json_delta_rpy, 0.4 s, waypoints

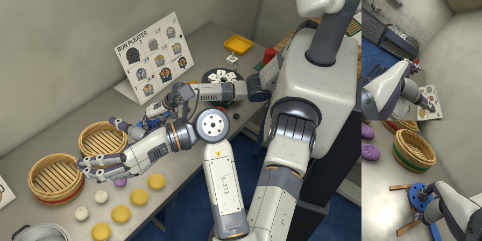R 582 -118 28, 1 0 -100, 94 33 1, 44, tips 15 17 124, 23 76 125, 6 76 125, -10 40 66, -21 39 60. L 438 474 667, 98 -4 -22, -3 -100 4, 96, tips 15 12 123, 21 -106 124, 4 -106 125, -13 -107 122, -28 -104 102. Base. Camera 158 839 1220, 20 -64 -74, -94 -35 4

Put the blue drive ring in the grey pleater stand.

{"right": {"position": {"x": -0.1, "y": 0.0, "z": -2.5}, "rotation": {"roll": 0.1, "pitch": 0.0, "yaw": 0.0}, "grip": 0.35, "thumb": {"thumb_x": 0.0, "thumb_y": 5.0, "thumb_z": 0.0}, "index": {"index_x": 0.0, "index_y": -5.0, "index_z": 0.0}, "middle": {"middle_x": 0.0, "middle_y": -5.0, "middle_z": 0.0}, "ring": {"ring_x": 0.0, "ring_y": 0.5, "ring_z": -0.3}, "little": {"little_x": 0.2, "little_y": 0.4, "little_z": -0.3}}, "left": {"position": {"x": 0.1, "y": -0.2, "z": -0.1}}, "base": {"forward": 0.1, "left": 0.1, "turn_left": 0.0}}
